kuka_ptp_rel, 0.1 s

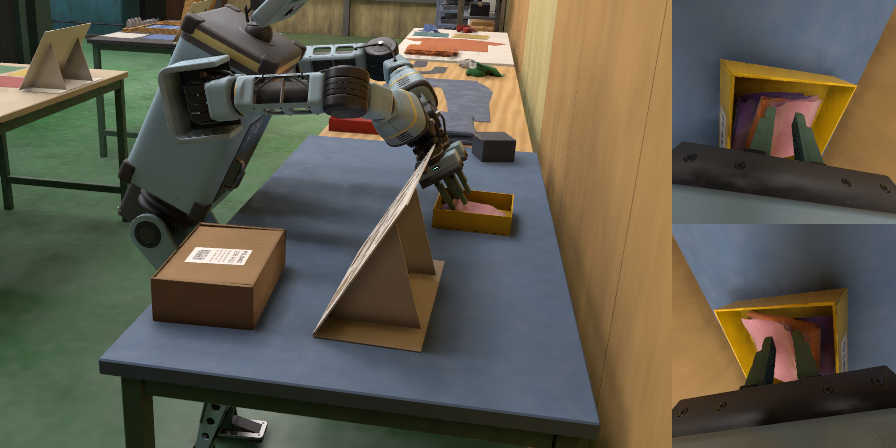R joints 126 15 -119 87 66 -58 -3, 639 -73 59, 54 -3 -84, -84 4 -54, 22. L joints 125 10 -117 80 69 -56 -10, 646 26 57, 53 -4 -85, 84 -4 53, 22. Torso joints 417. Base. Camera 646 -1947 662, -15 93 -34, 98 18 3

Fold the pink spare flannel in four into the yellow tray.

R: PTP_REL {A1 0.78, A2 0.47, A3 0.38, A4 1.26, A5 0.72, A6 -0.75, A7 0.01}
L: PTP_REL {A1 1.06, A2 0.26, A3 -0.02, A4 1.25, A5 0.96, A6 -0.68, A7 0.17}
